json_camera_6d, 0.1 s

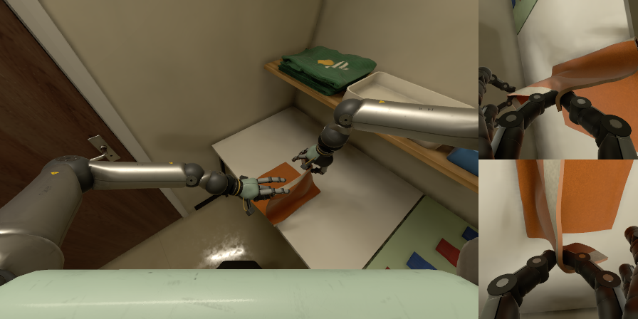R 308 38 707, 8 48 87, -62 -66 42, 0, tips 0 -10 146, 23 78 145, 0 7 147, -23 78 145. L 119 138 643, 83 28 48, -54 57 61, 0, tips 0 11 145, 23 -78 145, 0 -5 148, -23 -78 145. Base. Head 0 53. Camera 1545, 0 -60 -80
{"right": {"position": [0.308, 0.038, 0.707], "rotation": [-0.781, 0.572, -0.250, -0.620, -0.662, 0.422], "gripper": 0.000, "thumb": [0.000, -0.010, 0.146], "index": [0.023, 0.078, 0.145], "middle": [0.000, 0.007, 0.147], "ring": [-0.023, 0.078, 0.145]}, "left": {"position": [0.119, 0.138, 0.643], "rotation": [0.108, 0.771, -0.627, -0.544, 0.574, 0.612], "gripper": 0.000, "thumb": [0.000, 0.011, 0.145], "index": [0.023, -0.078, 0.145], "middle": [0.000, -0.005, 0.148], "ring": [-0.023, -0.078, 0.145]}, "base": [0.000, 0.000, 0.000], "head": [0.000, 0.918]}

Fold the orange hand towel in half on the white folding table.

{"right": {"position": [0.299, 0.033, 0.726], "rotation": [-0.783, 0.570, -0.251, -0.614, -0.640, 0.461], "gripper": 0.000, "thumb": [0.000, 0.025, 0.123], "index": [0.023, 0.078, 0.145], "middle": [0.000, -0.040, 0.108], "ring": [-0.023, 0.078, 0.145]}, "left": {"position": [0.111, 0.134, 0.662], "rotation": [0.113, 0.771, -0.627, -0.537, 0.578, 0.614], "gripper": 0.000, "thumb": [0.000, -0.023, 0.123], "index": [0.023, -0.078, 0.145], "middle": [0.000, 0.042, 0.107], "ring": [-0.023, -0.078, 0.145]}, "base": [0.000, 0.000, 0.000], "head": [-0.003, 0.918]}
